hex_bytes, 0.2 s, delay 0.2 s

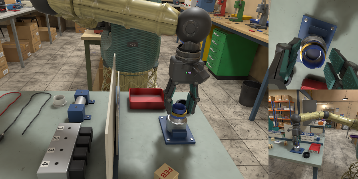R 148 313 505, 0 100 0, -100 0 -6, 55. Base. Camera 1270, 2 46 89, 100 -4 0

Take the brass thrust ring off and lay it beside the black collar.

80280682D8008008009A9800800800
